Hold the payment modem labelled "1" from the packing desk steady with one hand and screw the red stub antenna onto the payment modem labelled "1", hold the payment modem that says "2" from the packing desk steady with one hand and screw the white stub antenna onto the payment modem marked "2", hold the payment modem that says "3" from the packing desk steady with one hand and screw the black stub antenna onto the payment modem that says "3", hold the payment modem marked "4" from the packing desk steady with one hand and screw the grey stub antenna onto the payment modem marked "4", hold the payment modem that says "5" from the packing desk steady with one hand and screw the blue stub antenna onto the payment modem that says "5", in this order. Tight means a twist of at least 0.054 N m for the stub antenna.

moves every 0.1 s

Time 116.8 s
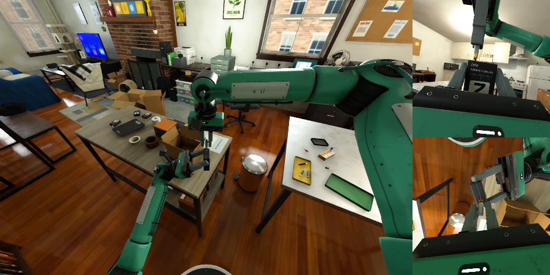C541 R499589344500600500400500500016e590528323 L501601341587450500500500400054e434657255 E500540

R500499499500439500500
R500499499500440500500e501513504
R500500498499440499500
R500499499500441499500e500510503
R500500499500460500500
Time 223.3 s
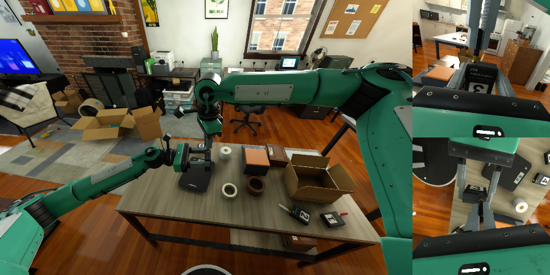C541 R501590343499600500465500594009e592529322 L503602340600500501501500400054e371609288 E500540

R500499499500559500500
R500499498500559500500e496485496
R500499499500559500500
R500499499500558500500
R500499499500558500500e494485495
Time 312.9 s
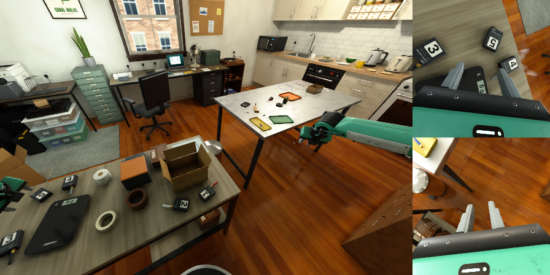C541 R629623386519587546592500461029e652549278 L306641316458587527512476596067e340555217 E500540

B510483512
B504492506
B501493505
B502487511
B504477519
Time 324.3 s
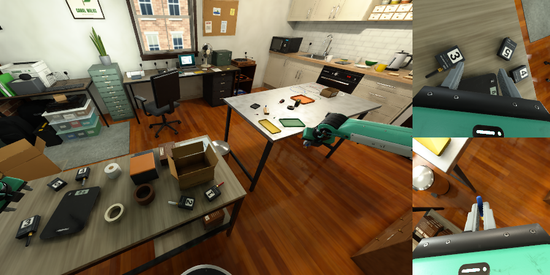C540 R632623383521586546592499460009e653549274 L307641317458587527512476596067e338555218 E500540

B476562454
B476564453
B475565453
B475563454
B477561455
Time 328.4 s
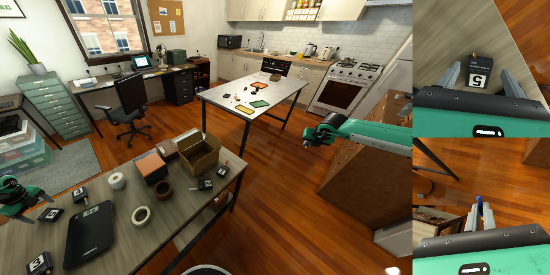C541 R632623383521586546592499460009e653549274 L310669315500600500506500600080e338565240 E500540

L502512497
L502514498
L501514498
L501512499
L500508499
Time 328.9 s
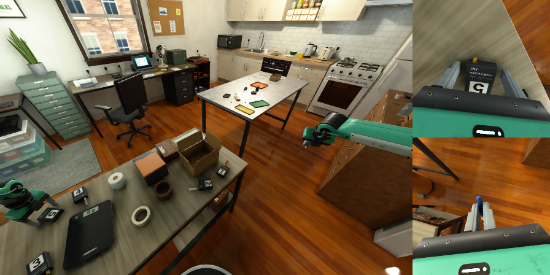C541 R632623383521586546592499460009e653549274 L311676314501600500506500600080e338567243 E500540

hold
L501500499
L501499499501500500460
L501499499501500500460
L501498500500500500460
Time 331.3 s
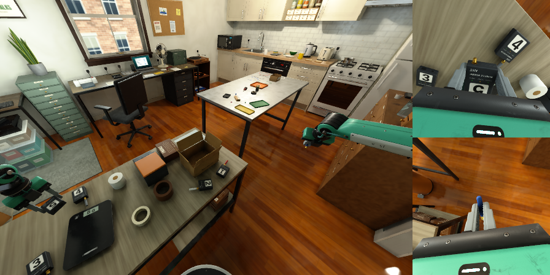C541 R631623383521586546592499460009e653549274 L333653318519598502542490590055e337561233 E500540

R492497498502495502500 L562483508507529485500
R482494496503490505500 L563482507509529485500
R471491494504484508500 L563482508510528485500
R460487491506478511500 L563482508511527485500
R450484489508473514500 L562482508513526484500
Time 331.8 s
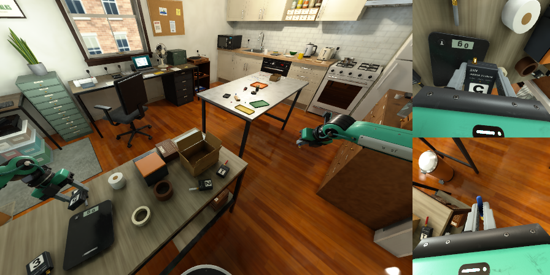C541 R619619381500584554598512482009e656551268 L363645322542591502573465559055e337561234 E500540

R443482487509469516500e506505484 L562482507515525484500
R440481486510467517500 L562482508516525485500
R440479485510467518500 L562481508517524485500
R441479484510467518500 L562481508519523484500
R441478483510467517500e498508504 L561481508520522484500e502505519
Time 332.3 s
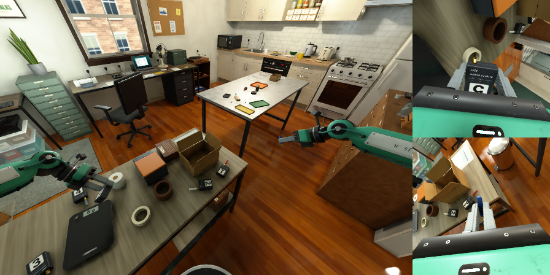C541 R588609374445567550583538541009e658555263 L396635327566575502575434508055e338564240 E500540

R441478481510466517500e494513518 L561481508521520485500e502505522
R441477481510466518500 L560481508522519485500
R442478480510466518500 L561481508523518485500
R443477479510466518500 L561480508524516485500
R444478478510466518500 L560481508525515485500
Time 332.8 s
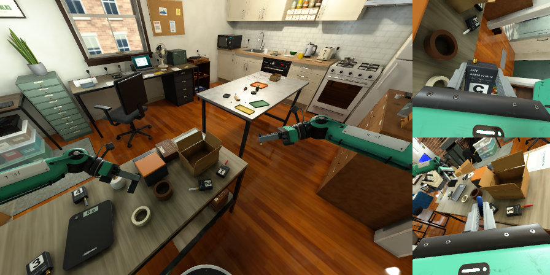C541 R554597363406534507522543588009e653564275 L432625332586552502546426450055e340568252 E500540

R446478478510467517500e473518546 L559480508526514484500
R448478478510467517500e468516548 L559480508527512484500
R449478478510467517500e461516551 L559480508528510485500e514523532
R450480478509467517500e455517551 L559480508528509485500e517525534
R452480479509468516500e449515550 L559480508528508485500
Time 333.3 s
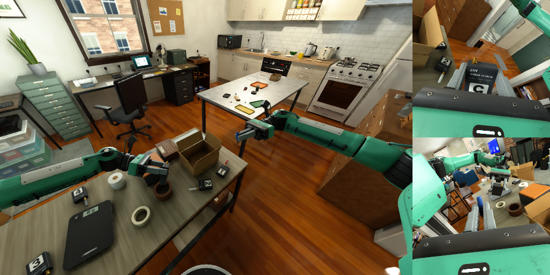C541 R527586351412508453456523587009e635572300 L463614337597526502514454412055e346579268 E500540

R454482480509469515500e444513547 L559481507528506485500
R458487482508473513500e444511541 L557480507527504485500
R462492485506479511500e449508533 L554481506524503487500
R467497490504485508500 L549483504519502490500
R473501493503491505500 L544484503514501492500
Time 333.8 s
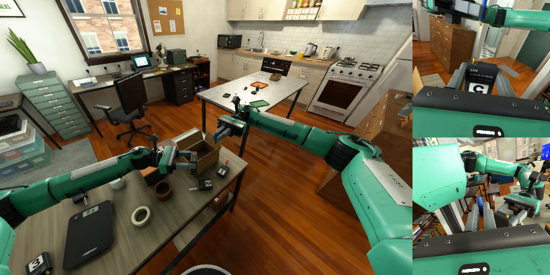C541 R506582344437500422422501563009e609577319 L492605340600503500500494400055e361597284 E500540

R479504496502496502500 L535487502509500495500
R485505498 L526491500
R490505499 L516493499
R494503498 L509496499501500500500
L504498499
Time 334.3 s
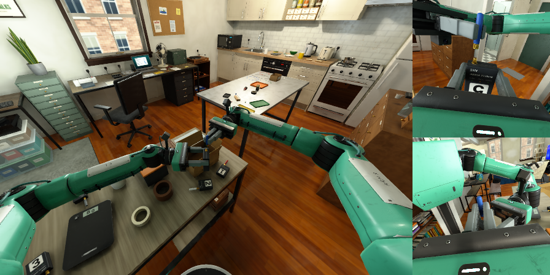C541 R499584343439500421421500561009e601579322 L502601341600500500500500400055e368601291 E500540

R500500499
hold
hold
R500501498
R499502498 L501499499
R499504498
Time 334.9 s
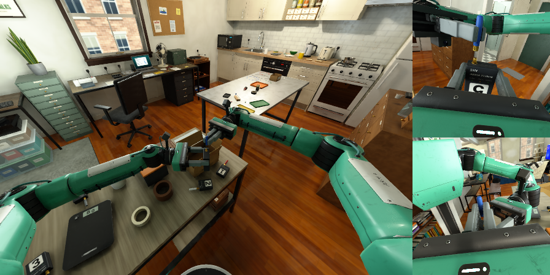C541 R499585343438500421421500562009e601580322 L502601341600500500500500400055e368601291 E500540

R499505498501500501500
R499505498
R500503498
hold
R501501498
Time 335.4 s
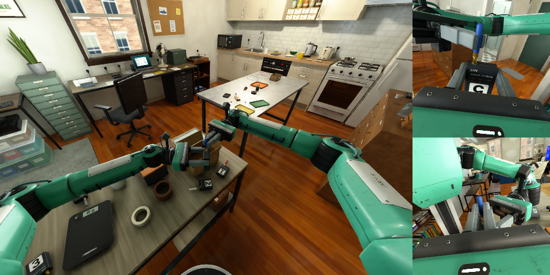C541 R499587343438500421421499562009e601581322 L502601341600500500500500400055e368601291 E500540

R500501498
R500502499
hold
R500501499
R500500498500502500500
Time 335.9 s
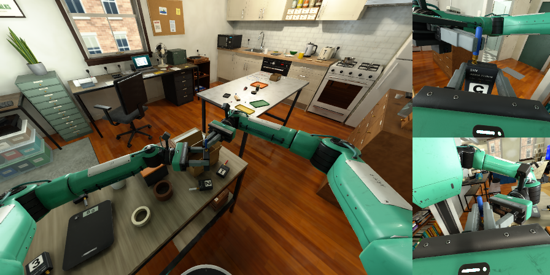C541 R499588343438500421421499562009e601582322 L502601341600500500500500400055e368601291 E500540

R500500498500504500500
R500500498500509500500
R500500499500514500500e523501488
R500500498500517500500
R500500498501518500500
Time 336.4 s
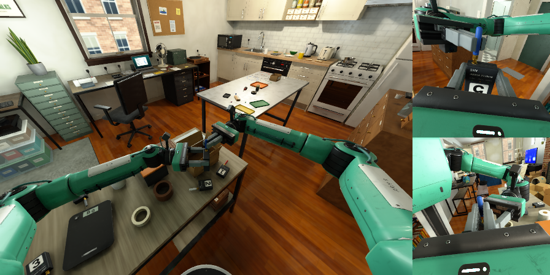C541 R498589343427500432432500573009e610583317 L502602341600500500500500400055e369601291 E500540

R500500498501518500500
R499500499500518500500
R499500499500517500500e523501483
R499500498500517500500
R499500498500518500500
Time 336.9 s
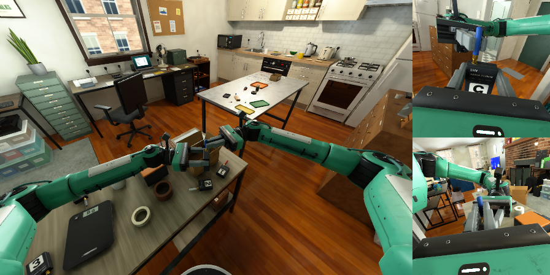C541 R498589344408499460460499592009e624584307 L502602341600500500500500400055e368602291 E500540

R500500498500518500500
R500500498500517500500 L500498499499499500500
R499500498500517499500 L500499500
R498500499500518499500
R499500499500517500500
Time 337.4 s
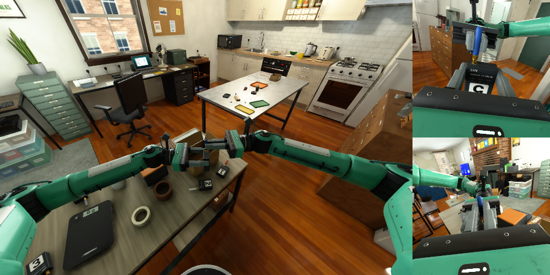C541 R498589344400499492492499600009e633586298 L502602341600500500500500400055e368602291 E500540

R500500498500516500500
R500499498500514500500
R499499498500509500500
R499498498500504500500
R499497498 L500499500
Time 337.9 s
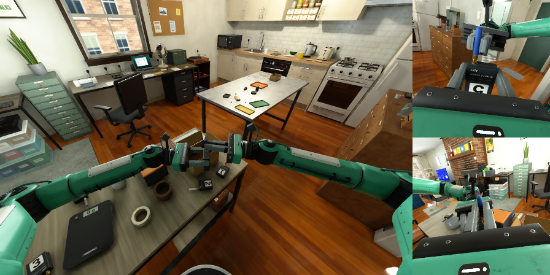C541 R498589345402499518518499598009e636587294 L502601341600500500500500400055e368602291 E500540

hold
L500500499500500500500
R499498497
L500500500
L500500500
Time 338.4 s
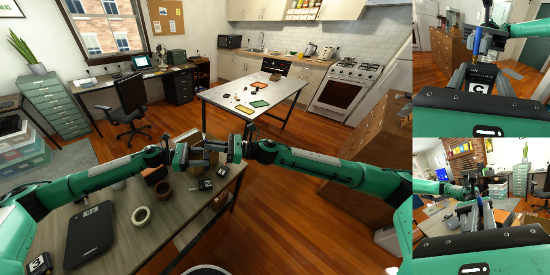C541 R498588345402499518518499598009e637587294 L502601341600499500500500400055e368602291 E500540

R499498498500500500519
hold
hold
hold
hold
R500499499499499496500
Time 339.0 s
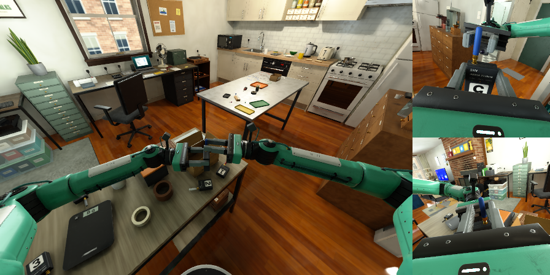C541 R498588344402500517517500598028e636586294 L502602341600500500500500400055e368602291 E500540

R499500499499499491500
R499500499498500487500
R500501498497501484500
R500500498497500483500
R500500499497500482500e483424512
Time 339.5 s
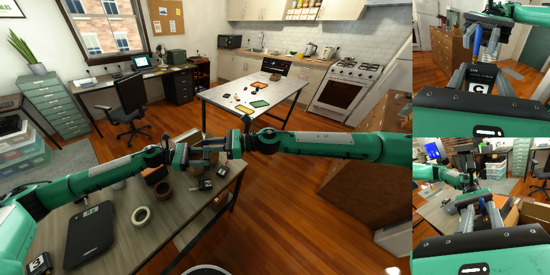C541 R498589344405526516517500599028e635557300 L502602341600500500500500400055e368602291 E500540

R500500499496500480500e477423509
R501500499496500479500
R501500499496500476500e459416502
R501499500496500473500
R501499499495501471500
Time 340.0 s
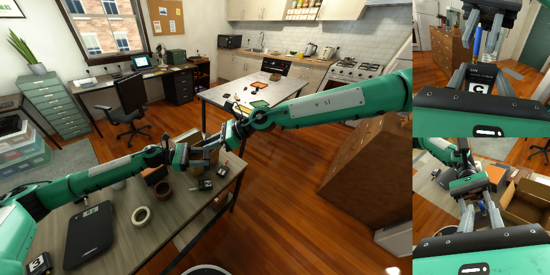C541 R498589344421560513516500599028e618514302 L502602341600500500500500400055e368602291 E500540

R501499499495501471500
R501499499495500472500
R501499499495500472500
R502499499495500472500e437470494
R501499498496500472500e446484500
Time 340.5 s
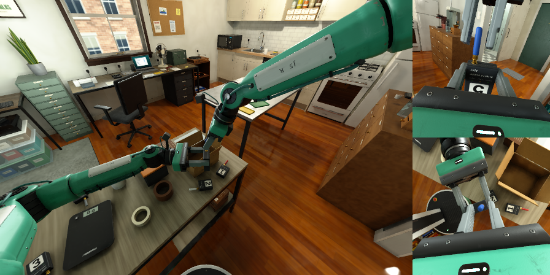C541 R499589344467594506517500598028e584486296 L502602341600499500500500400055e369602291 E500540

R501500498496500473500e456497507
R502499499496500476500e465504511
R502499499497500483500e477508512
R502499499498493489500e494514516
R502500498500472495500
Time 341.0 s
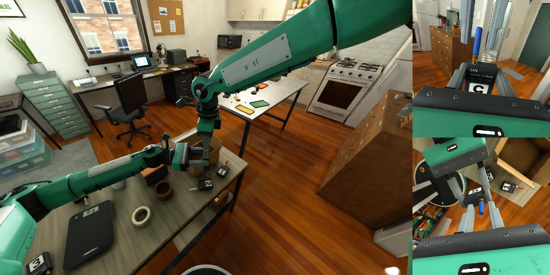C541 R499589344499600500509500600028e570487300 L502601341600499500500500400055e369602291 E500540

R502500499500452499500
R501500499500444500500
R501499499500443500500e517523517
R501499499500443500500
R500499498500444500500e513522514
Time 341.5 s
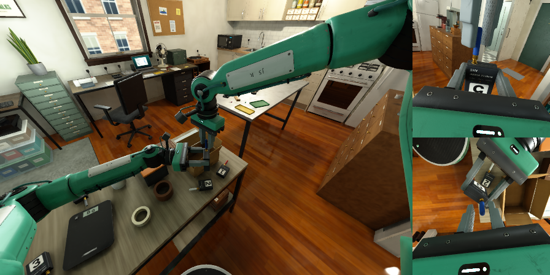C541 R499589344500600500425500567028e580499309 L502601341600500500500500400055e369602291 E500540

R500500499500444500500
R501499499500443500500e510521512
R501499499500443500500
R501499498500443500500e508520511
R501500498500443500500
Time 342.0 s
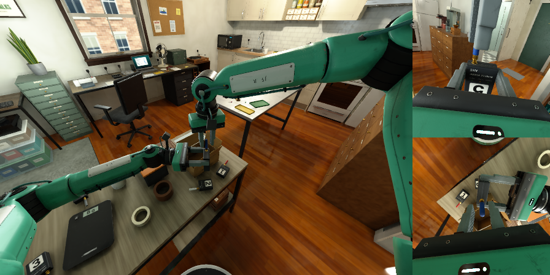C541 R499589344500600500409500459028e586510315 L502601341600500500500500400055e369602291 E500540

R500500499501443500500e506519509
R500500499501443500500
R501499499500450500500e504515507
R501499499500471499500
hold
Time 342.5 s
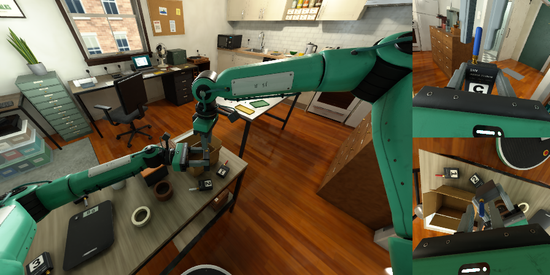C541 R499589344500600501464501407028e588517319 L502602341600500500500500400055e369602291 E500540

R500500498500499500500
hold
hold
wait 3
R502499499
hold
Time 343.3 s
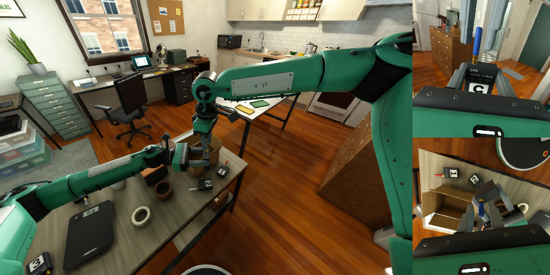C541 R499589344500600501465501406028e589517319 L502602341600500500500500400055e369602291 E500540

hold
R501499498
R500499498500500500497
hold
R499501499499500498497
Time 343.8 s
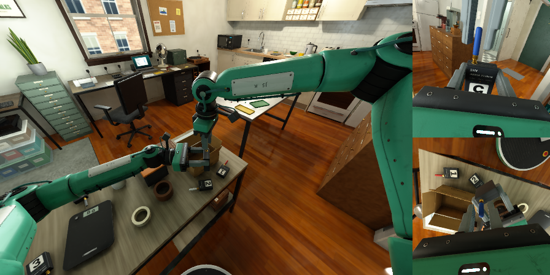C541 R499589344500600501465501406022e588517319 L502602341600500500500500400055e369602291 E500540

R499501499498500498500
R500500499499500499497
R501499499
R501499499500500500497
hold
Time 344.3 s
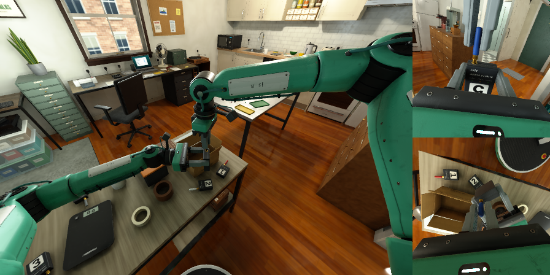C541 R499590344502600499465499406016e587518319 L502602341600500500500500400055e369602291 E500540

R501499499500500500497
hold
R501499499501500500497
hold
R501499498500500500497
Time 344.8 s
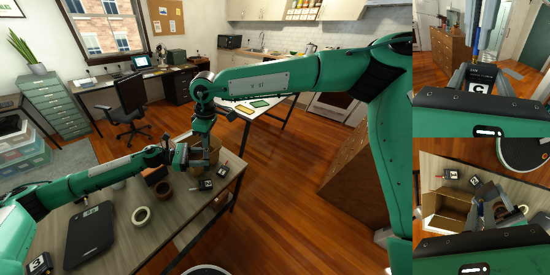C541 R499590344502600499465500406009e587517319 L502602341600500500500500400055e369602291 E500540

hold
R501499499500501500500
R501499499500518500500
R501499499501542500500e495490496
R501499498501556500500
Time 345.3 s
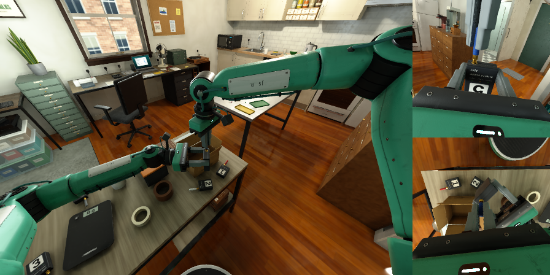C541 R499590344502600499439500420009e586515318 L502602341600500500500500400055e369602291 E500540

R500499498501560499500e491481492
R501499498501561499500
R500499499502560499500e489480490
R501499499502560499500
R501499499501560499500e487480489
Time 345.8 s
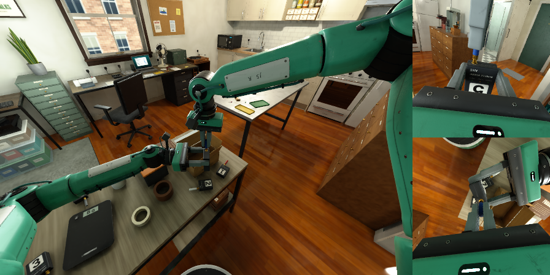C541 R499590344502600499405502530009e581504313 L502601341600499500500500400055e369602291 E500540

R501499498501561500500
R501499498502561499500e484479487
R501499498501560499500
R501499498501560499500e480480486
R501499499501560499500
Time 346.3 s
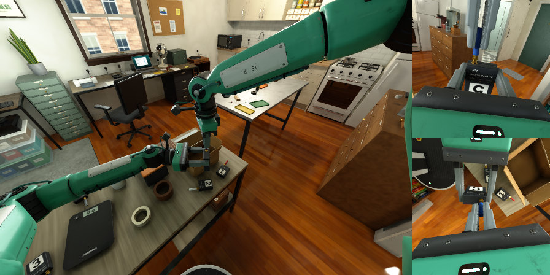C541 R499590344502600499486502599009e573493306 L502601341600499500500500400055e369602291 E500540

R501498498501560499500e475480483
R501499498501560499500e482487489
R501499499502560499500e493497497
R501499499501560499500e500503502
R502499499501560499500e500503503
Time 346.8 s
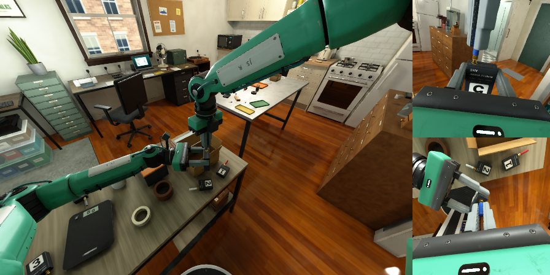C541 R499590344501600499583500556009e567487300 L502601341600499500500499400055e369602291 E500540

R501499499501561499500e499501502
R501499498501561499500e498501501
R501499498501560499500e497500500
R501498498501560499500e499502502
R501498499501560499500e500502503
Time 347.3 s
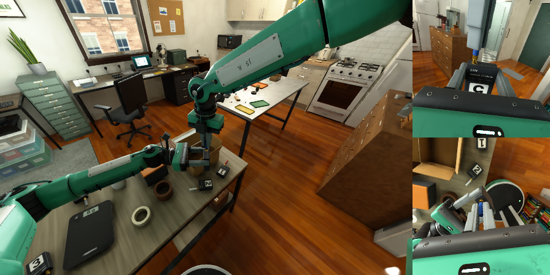C541 R499590344502600499587498450009e566486300 L502601341600499500500500400055e369602291 E500540

R501499499501560500500e498501501
R501499499501560500500e499502502
R501498498501560499500e496500500
R501498498501561500500
R501498498501560500500
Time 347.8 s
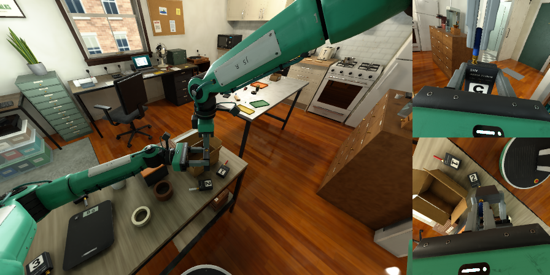C541 R499590344502600500504500400009e562484297 L502601341600500500500500400055e369602291 E500540

R500498498500542500500
R500498499500518500500
R502499500500504500500
hold
hold
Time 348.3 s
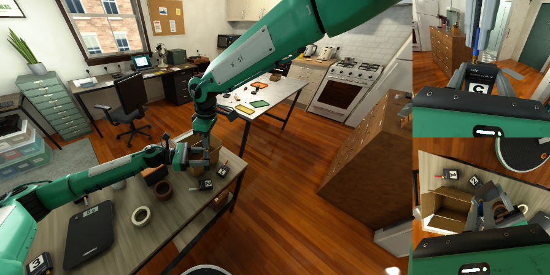C541 R499590344501600499466500406009e557482294 L502601341600499500500500400055e369602291 E500540

R501498498
hold
R501497498
R501498498
R501498498
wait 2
R501498498500500500507
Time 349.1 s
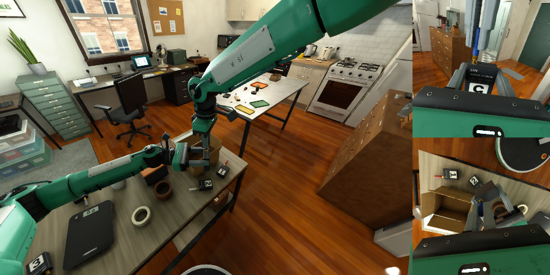C541 R499590344502600499466500406009e557481294 L502601341600499500500500400055e369602291 E500540

hold
hold
hold
R501499499500493500500
R501499499499470501500
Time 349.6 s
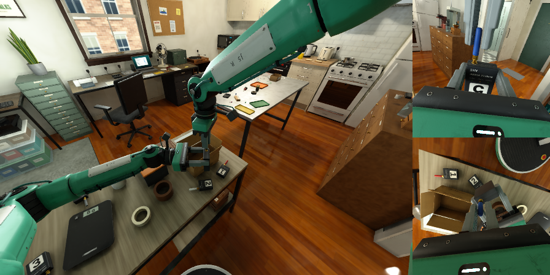C541 R499589344502600499470500405016e558481294 L502601341600500500500500400055e369602291 E500540

R501500499499450501500
R502500499499442501500e534526528
R502500499499440501500e536532530
R501500500499440501500
R501499499499440501500
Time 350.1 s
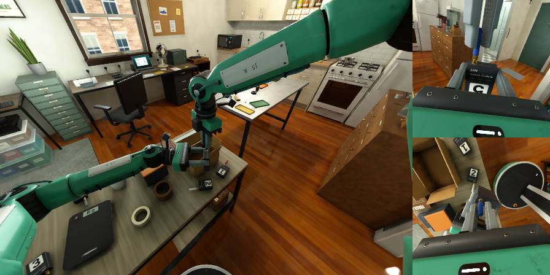C541 R499589344501600499566498425016e574494306 L502601341600500500500500400055e368602291 E500540

R500499498499440501500
R501499498499440501500
R501499499499440501500e512523514
R501499499499440501500
R500500499499440501500
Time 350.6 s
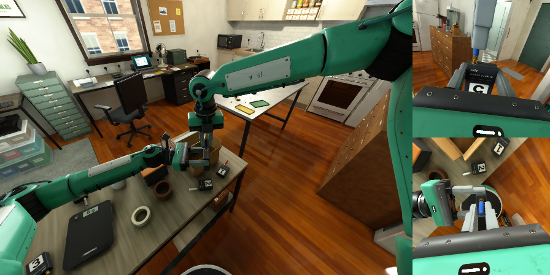C541 R499589344501600499599499516016e582506314 L502601341600500500500500400055e369602291 E500540

R501500499499440501500e508521512
R501500499499440501500
R501499498499440501500
R501499498499440501500
R501499499499440501500e504517507
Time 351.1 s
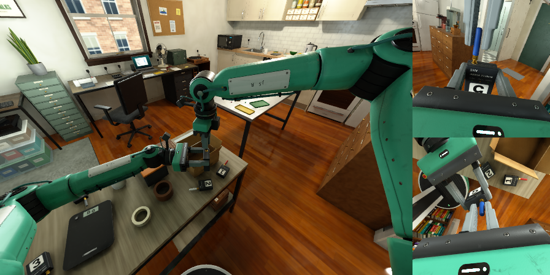C541 R499589344502600499529501596016e587517319 L502602341600500500500500400055e369602291 E500540

R501500499499440501500
R500499499499440500500
R501499499499440500500
R501499499498440501500e502516506
R501500499498440501500
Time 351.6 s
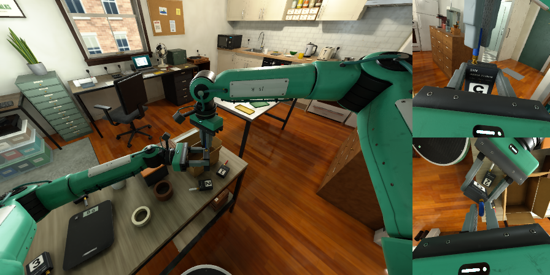C541 R499589344502600499427502569016e589525322 L502601341600500500500500400055e369602291 E500540

R500500498499440501500
R501499498499440500500e500515505
R501499499499439500500
R500499499499440501500e499513504
R501500499499440501500
